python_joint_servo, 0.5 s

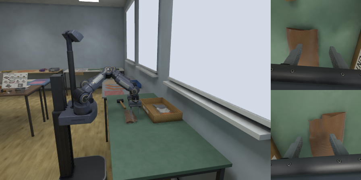R joints -43 73 -67 84 -130 -60 67, 538 -148 82, -2 0 -100, -100 5 2, 64. L joints 5 63 35 76 -56 67 -46, 551 69 81, -2 0 -100, 100 -5 -2, 64. Torso joints 595. Base. Camera 260 -1587 688, 19 95 -25, 98 -19 0
right.servo_j([-0.743, 1.270, -1.162, 1.473, -2.272, -1.050, 1.169])
right.gripper.move(0.064)
left.servo_j([0.089, 1.103, 0.603, 1.335, -0.973, 1.173, -0.796])
left.gripper.move(0.064)
torso.move(0.595)
base.move(0.000, 0.000, 0.000)

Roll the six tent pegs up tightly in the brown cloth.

right.servo_j([-0.844, 1.194, -1.192, 1.643, -2.275, -1.001, 1.120])
right.gripper.move(0.070)
left.servo_j([0.106, 0.998, 0.623, 1.510, -0.974, 1.131, -0.706])
left.gripper.move(0.070)
